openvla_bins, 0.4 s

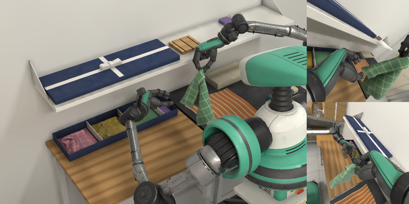R 192 -125 1796, -11 91 41, -98 -17 11, 0, tips 16 43 122, 23 56 125, 5 55 124, -10 43 56, -22 42 51. L 59 -10 1852, 91 4 42, 32 57 -75, 35, tips 15 -22 124, 23 -72 125, 6 -72 125, -10 -40 66, -21 -39 60. Base. Camera 2119, 0 -80 -60

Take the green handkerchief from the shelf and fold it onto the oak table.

129 125 131 129 183 170 0 128 128 128 128 128 128 128 128 128 128 128 128 128 128 128 145 134 134 131 89 90 76 128 127 128 129 129 128 128 130 128 128 128 128 128 128 127 128 128 128
